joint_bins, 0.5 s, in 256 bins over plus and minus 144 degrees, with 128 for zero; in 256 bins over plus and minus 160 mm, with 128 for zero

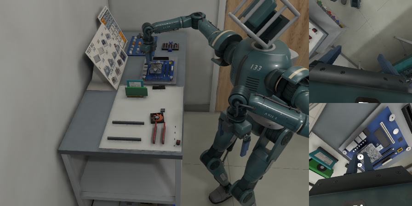R joints 76 106 -81 87 -86 85 46, 262 -649 975, 0 0 -100, -91 -43 1, 18. L joints 106 58 -84 108 105 -105 53, 413 262 1115, 0 0 -100, 0 100 0, 110. Torso joints 412. Base. Camera 1015 811 1916, -37 -70 -62, -87 50 -4

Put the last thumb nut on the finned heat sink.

128 135 125 128 130 126 100 1 128 128 128 128 128 128 128 255 127 128 128 128
